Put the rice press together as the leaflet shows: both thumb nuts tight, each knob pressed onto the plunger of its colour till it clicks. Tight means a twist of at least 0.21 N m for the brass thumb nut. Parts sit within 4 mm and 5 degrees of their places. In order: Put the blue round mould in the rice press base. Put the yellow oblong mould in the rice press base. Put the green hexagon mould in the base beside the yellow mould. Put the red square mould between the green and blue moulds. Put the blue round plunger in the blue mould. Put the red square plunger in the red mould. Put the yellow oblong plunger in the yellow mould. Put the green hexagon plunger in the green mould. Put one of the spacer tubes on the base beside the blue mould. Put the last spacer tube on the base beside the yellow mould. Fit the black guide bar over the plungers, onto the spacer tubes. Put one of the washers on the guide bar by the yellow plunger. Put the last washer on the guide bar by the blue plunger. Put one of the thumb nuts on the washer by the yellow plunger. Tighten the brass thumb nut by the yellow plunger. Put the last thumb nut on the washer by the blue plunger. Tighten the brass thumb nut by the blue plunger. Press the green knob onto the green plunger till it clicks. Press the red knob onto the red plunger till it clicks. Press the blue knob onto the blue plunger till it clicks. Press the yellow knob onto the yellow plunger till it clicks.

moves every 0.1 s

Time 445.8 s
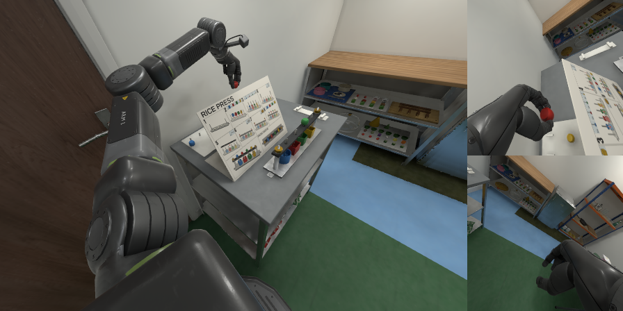C545 R641549224500600500576500565012t514528625i515566626m506543574r490541566l478539560e601532139 L494561422502600501462502408020t515470623i523435625m505435624r490457556l478458551e435534341 E550541

L527456482502493496500t504474490i498515495e510478497
L532466478502493495500t503481494i499512496m500508497
L538480475502494495500t502484495i499511497m500507498
L540497473502495497500t502482494m500507497
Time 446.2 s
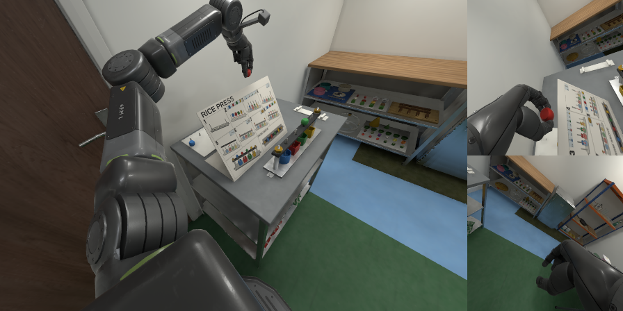C545 R641549224500600500576499565012t514528625i515566626m506543574r490541566l478539560e601532139 L509550414508600505471507405020t515470624i524435625m506435625r490457556l478458551e439527341 E550541

L542510472501495498500t502481494m500508497
L540520472500494500500t502479493i498513496m500510496e516494502
L538525472499493502500t503475491i498515495m500511495e520491501
L535528471498493502500
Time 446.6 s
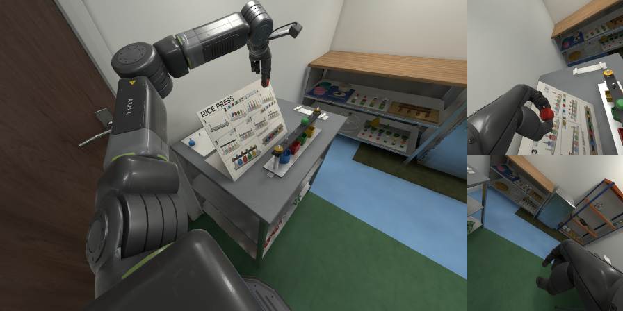C545 R641549224500600500576500565012t514528625i515566626m506543574r490541566l478539560e601532139 L525558402506600506480507402020t515470624i524435625m506435624r490457556l478458551e445524341 E550541

L534531471498492503500
L533532472498491503500
L533532471498490502500
L533532471497491501500e535497500
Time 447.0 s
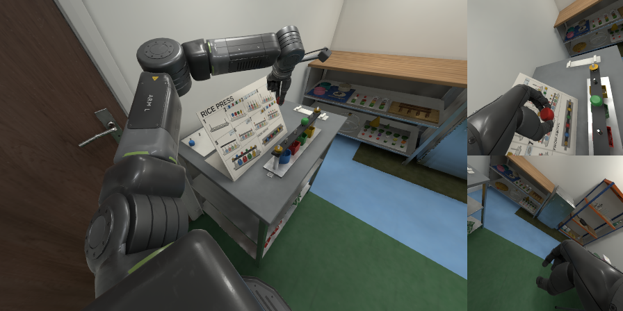C545 R641549224500600500576499565012t514528625i515566626m506543574r490541566l478539560e601532139 L539572390502600503493503400020t515470624i524435625m506435624r490457556l478458551e458524343 E550541

L532532471498491500500e535499499
L530529472499492498500e534502499
L528527473499493497500e530505499
L521523481500495497500t503476491m500510496e524506499
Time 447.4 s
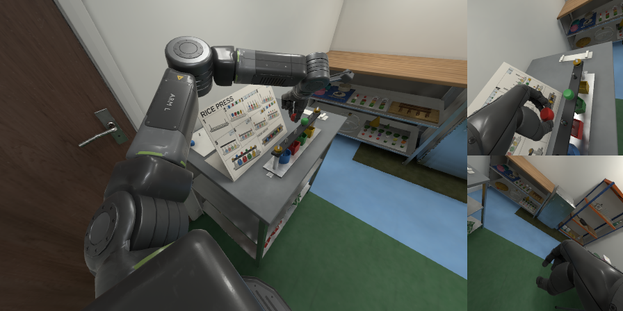C545 R641549224500600500576499565012t514528625i515566626m506543574r490541566l478539560e601532139 L552585379504600502504502400020t515470624i524435625m506435624r490457556l478458551e471524342 E550541

L511521489e514506500
L503516496
L500506499500500499500
hold
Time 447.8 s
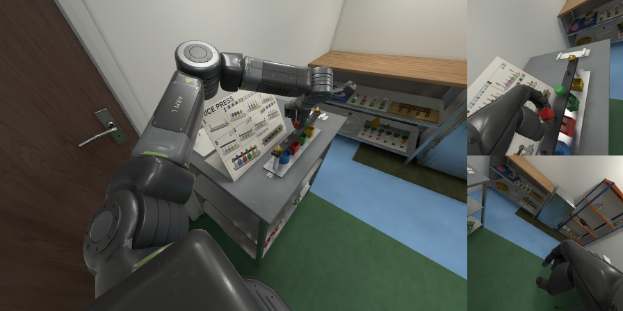C545 R641549224500600501576499565012t514528625i515566626m506543574r490541566l478539560e601532139 L554590378506600502505502400020t515470624i524435625m506435624r490457556l478458551e475526342 E550541

L499499500
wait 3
L498499500
L497499501
hold
